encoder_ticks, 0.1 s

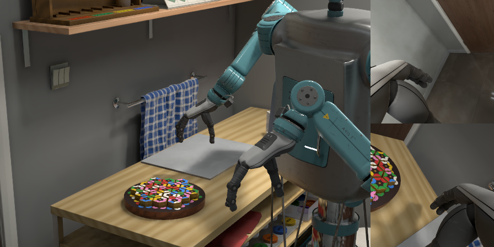R joints 84 132 -133 139 0 -39 90, 168 -488 135, 0 -1 -100, 82 -58 1, 85, tips 15 -3 124, 21 96 125, 4 96 125. L joints 32 39 -26 139 30 -106 47, 412 216 258, 0 0 -100, -100 0 0, 96, tips 15 12 123, 21 -106 124, 4 -106 125. Torso joints 349. Base. Camera 1069 1172 767, -44 -85 -29, -89 46 0
2999,3547,535,3624,2053,1604,3068,85,15,-3,124,21,96,125,4,96,125,2407,2495,1750,3629,2386,838,2583,96,15,12,123,21,-106,124,4,-106,125,349,0,0,2048

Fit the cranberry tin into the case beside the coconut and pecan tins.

2979,3569,520,3651,2014,1604,3089,85,15,-3,124,21,96,125,4,97,125,2410,2494,1750,3629,2387,835,2583,96,15,12,123,21,-106,124,4,-106,125,348,0,0,2048
